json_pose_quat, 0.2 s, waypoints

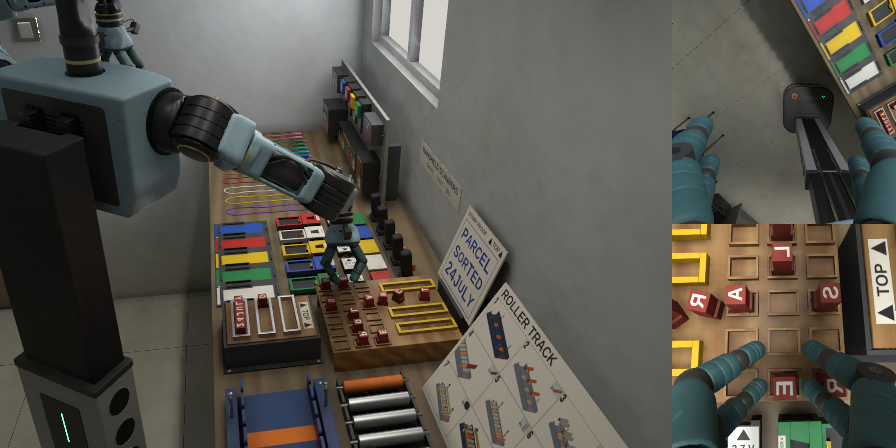R 414 -364 40, -38 -26 -89, -57 82 0, 29, tips 19 -23 131, 19 23 131, -19 23 131, -19 -23 131. L 352 213 464, 0 0 -100, 0 -100 0, 112, tips 19 66 131, 19 -66 131, -19 -66 131, -19 66 131. Base. Camera -768 -871 911, 79 36 -49, 42 -91 2
{"right": {"position": [0.414, -0.364, 0.040], "rotation": [0.225, 0.292, -0.927, 0.069], "gripper": 0.029, "thumb": [0.019, -0.023, 0.131], "index": [0.019, 0.023, 0.131], "middle": [-0.019, 0.023, 0.131], "ring": [-0.019, -0.023, 0.131]}, "left": {"position": [0.352, 0.213, 0.464], "rotation": [0.000, 1.000, 0.001, -0.001], "gripper": 0.112, "thumb": [0.019, 0.066, 0.131], "index": [0.019, -0.066, 0.131], "middle": [-0.019, -0.066, 0.131], "ring": [-0.019, 0.066, 0.131]}, "base": [0.000, 0.000, 0.000]}

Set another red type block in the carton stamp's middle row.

{"right": {"position": [0.414, -0.364, 0.037], "rotation": [0.223, 0.293, -0.927, 0.069]}}
